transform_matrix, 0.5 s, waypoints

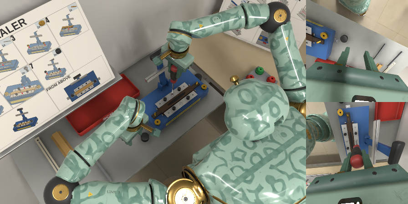R 465 -17 231, 2 0 -100, 97 25 2, 29. L 359 231 142, 1 0 -100, -28 96 0, 44. Base. Camera 1 392 1096, 41 -27 -87, -55 -83 1
right matrix: -0.250 0.968 0.019 0.465 0.968 0.250 -0.001 -0.017 -0.006 0.018 -1.000 0.231; gripper: 0.029
left matrix: -0.959 -0.284 0.006 0.359 -0.284 0.959 0.002 0.231 -0.006 0.000 -1.000 0.142; gripper: 0.044
base: 0.000 0.000 0.000

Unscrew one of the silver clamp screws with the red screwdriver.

right matrix: -0.992 0.127 0.008 0.465 0.127 0.992 0.016 -0.018 -0.006 0.016 -1.000 0.229; gripper: 0.000
left matrix: -0.959 -0.284 0.005 0.359 -0.284 0.959 0.002 0.231 -0.006 0.001 -1.000 0.142
